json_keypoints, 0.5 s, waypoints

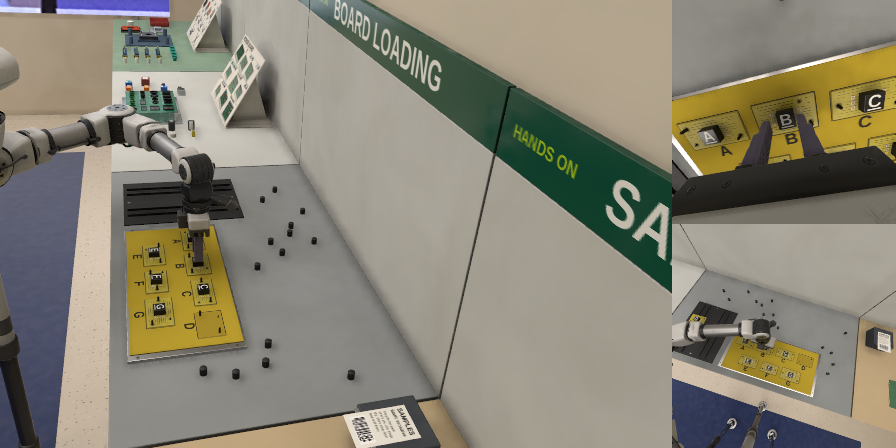R 496 -401 896, -1 0 -100, -69 -72 0, 35. Base. Camera -517 -1285 1729, 78 39 -48, 49 -87 9
{"arm": {"points": [497.0, -401.6, 1015.8, 514.9, -381.6, 895.7, 477.1, -421.3, 896.0]}, "base": [0.0, 0.0, 0.000]}

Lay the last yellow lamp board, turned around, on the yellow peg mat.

{"arm": {"points": [603.1, -302.7, 1063.9, 620.9, -282.7, 943.7, 583.8, -323.0, 944.0]}}
